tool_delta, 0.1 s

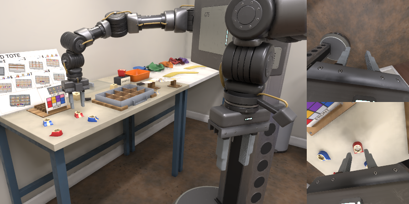R -348 369 993, 0 100 0, 77 0 63, 38. L 171 274 410, 0 100 0, -95 0 -32, 46. Base. Camera 425, 0 33 94, 100 -1 0

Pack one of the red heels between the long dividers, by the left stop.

R501500525500500500508 L500500500 B500500500
